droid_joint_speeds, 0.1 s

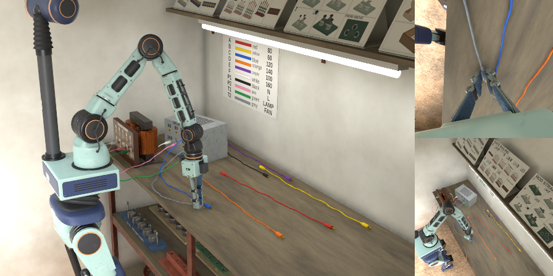R joints -4 38 -26 127 41 18 4, 397 -140 22, 4 -8 -100, 86 51 0, 12. Torso joints 423. Base. Camera -509 -1988 966, 43 84 -31, 89 -46 -1

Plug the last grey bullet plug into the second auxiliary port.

[-0.31, -0.29, -0.30, 0.09, -0.28, 0.23, 0.12, 1.00, 0.001, 0.000, 0.000, 0.00]
